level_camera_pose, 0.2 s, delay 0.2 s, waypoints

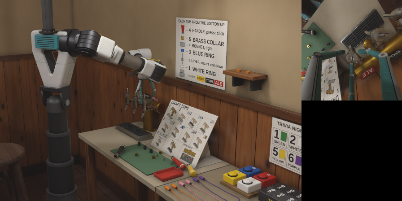R -41 646 2454, 0 100 0, 63 1 78, 50, tips 0 -32 199, 28 15 200, -27 15 200. Base. Camera 882, 0 25 97, 100 0 0
R490661863500600500563501578050t500500500i500500500m500500500 B500500500

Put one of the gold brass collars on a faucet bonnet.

R490659863500600500563501578051
